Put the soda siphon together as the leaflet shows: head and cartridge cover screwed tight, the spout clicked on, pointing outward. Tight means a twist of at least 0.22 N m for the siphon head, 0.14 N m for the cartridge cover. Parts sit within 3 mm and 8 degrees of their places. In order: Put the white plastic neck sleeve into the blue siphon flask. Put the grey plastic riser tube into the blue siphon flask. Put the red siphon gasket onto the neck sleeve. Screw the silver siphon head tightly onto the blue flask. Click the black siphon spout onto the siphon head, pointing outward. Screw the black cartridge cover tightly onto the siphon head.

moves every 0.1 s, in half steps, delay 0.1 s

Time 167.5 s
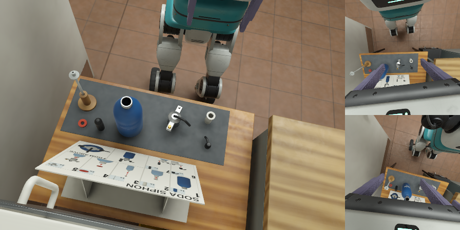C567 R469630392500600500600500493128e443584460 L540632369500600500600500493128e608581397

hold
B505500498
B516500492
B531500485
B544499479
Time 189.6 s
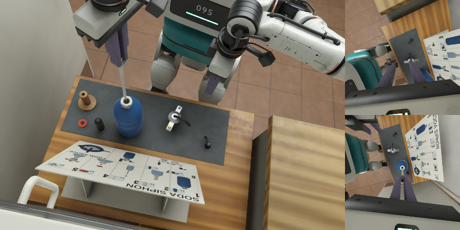C567 R482623333500600500444500417011e453585396 L544663343500600500458500409048e615607322

hold
hold
R500500500
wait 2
R500510500
R502518499
R500520500
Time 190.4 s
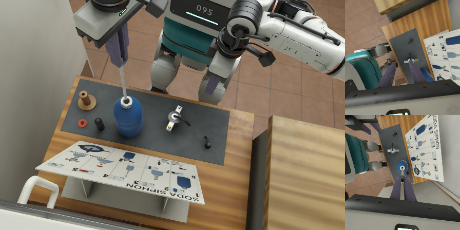C567 R483624333500600500444500417011e453585396 L544663343500600500458500409048e615607322

R500518500
R500524500
R500534500
R500552500
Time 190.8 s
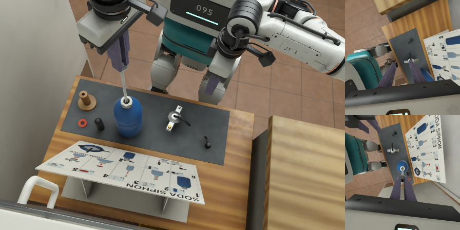C567 R483629333500600500444500417011e451586396 L544663343500600500458500409048e615607322

R500568500e477514506
R500578500
R500580500
R500580500
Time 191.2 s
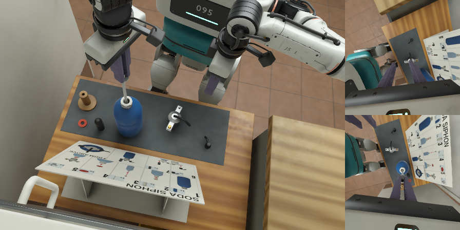C567 R483643333500600500444500417011e446590397 L544663343500600500458500409048e615607322

R500580500
R500578500e484520496
R500576500e488518493
R500562500e488516493 L500500500
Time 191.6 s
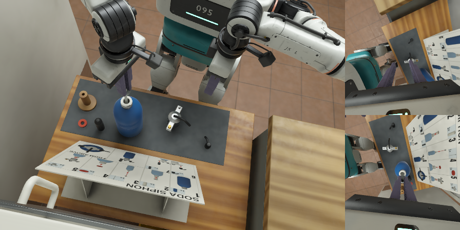C567 R483661333500600500444500417011e441595395 L544663343500600500458500409048e615607322

R501546502
R500532500
R500522500
R500518500
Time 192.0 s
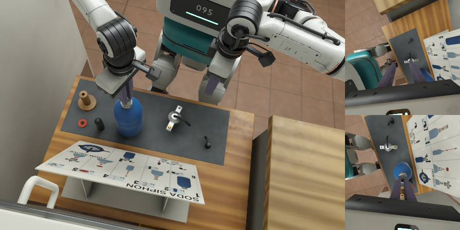C567 R483673333500600500444500417011e439598394 L544663343500600500458500409048e615607322

R500516500
hold
R500502500
hold
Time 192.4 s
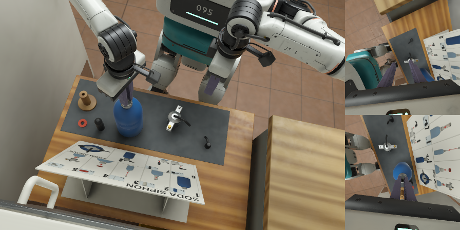C567 R483675333500600500444500417011e438599393 L544663343500600500458500409048e615607322

hold
R500502500500500500538
hold
hold
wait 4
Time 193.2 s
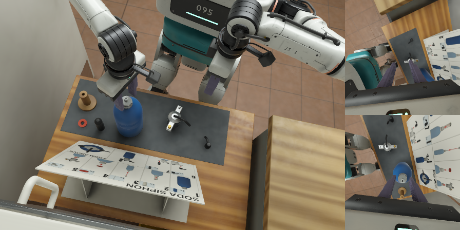C567 R483676333500600500444500417049e438599393 L544663343500600500458500409048e615607322

hold
R500490500
R500472500500502500500
R484468500500506500500
R451478501500510500500
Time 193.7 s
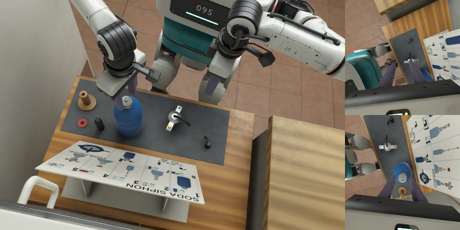C567 R483674333500600500444500417049e439598394 L544663343500600500458500409048e615607322

R421498500500514500500
R405520500500514500500e465518532
R401536499500514500500
R401540499501516502500
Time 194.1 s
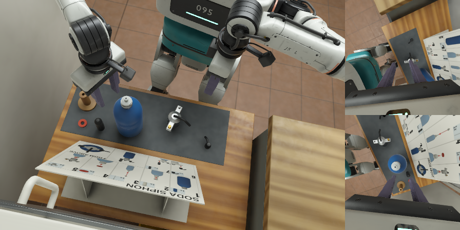C567 R467672333501600500436500423049e432601400 L544663343500600500458500409048e615607322

R407552500501516502500
R417566499500516500500
R434580499500516500500
R454594500501516502500e475552500
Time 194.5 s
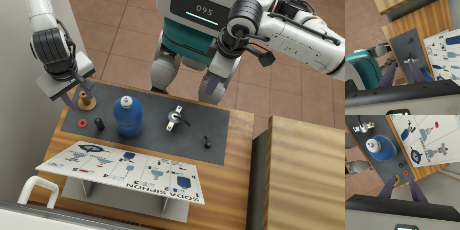C567 R449682333501600500428501431049e425609405 L544663343500600500458500409048e615607322

R475602500499516502500e481550492
R490606501498514501500e489544489
R498598501498512501500e489550489
R500584500500512500500e491550488
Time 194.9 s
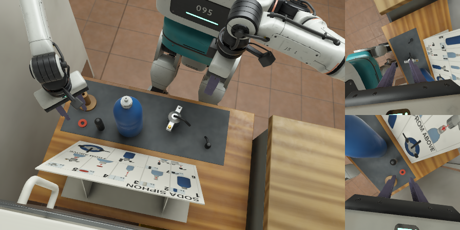C567 R440703333500600500420500440049e421619403 L544663343500600500458500409048e615607322

R499562498500510500500
R499540498
R500522500498502501500
R501510502
